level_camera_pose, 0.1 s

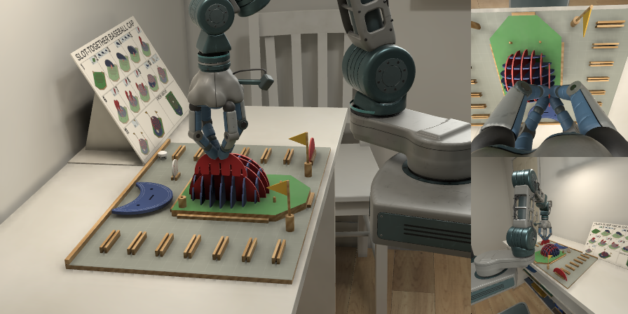R -57 527 1402, 0 100 0, -85 0 -52, 6, tips 0 -13 156, 12 0 157, 0 12 157, -13 0 156. Base. Camera 1426, -2 36 93, 100 5 0
R486632600500600500415500448006t500500500i500500500m500500500r500500500 B500500500

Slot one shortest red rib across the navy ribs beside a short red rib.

R486633600500600500416500446000t500506497i490500494m500489494r510500495
